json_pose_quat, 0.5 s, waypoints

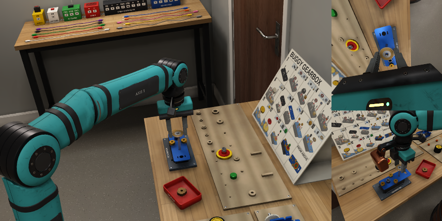R 630 -135 123, 0 0 -100, -48 88 0, 39. Camera -428 -597 928, 77 36 -53, 37 -93 -10
{"arm": {"position": [0.630, -0.135, 0.123], "rotation": [0.001, -0.247, 0.969, -0.001], "gripper": 0.039}}

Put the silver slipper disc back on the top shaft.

{"arm": {"position": [0.631, -0.135, 0.110], "gripper": 0.029}}
